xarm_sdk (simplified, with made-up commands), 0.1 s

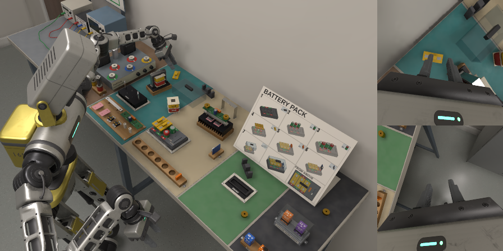R 429 -301 153, 42 -5 -90, -12 -99 0, 40. L 368 703 84, 50 -7 -86, -13 -99 0, 34. Base. Camera 575 -813 1186, -6 70 -71, 100 9 1
right.set_servo_cartesian([429.3, -300.7, 153.3, -179.9, -25.2, -7.1])
right.set_gripper_position(312)
left.set_servo_cartesian([367.6, 703.2, 84.1, 179.7, -30.1, -7.4])
left.set_gripper_position(260)
base.move(0.0, 0.0, 0.0)

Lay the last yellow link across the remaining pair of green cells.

right.set_servo_cartesian([429.4, -300.7, 153.2, -179.9, -25.2, -7.1])
left.set_servo_cartesian([367.2, 718.4, 58.8, 180.0, -30.2, -6.7])
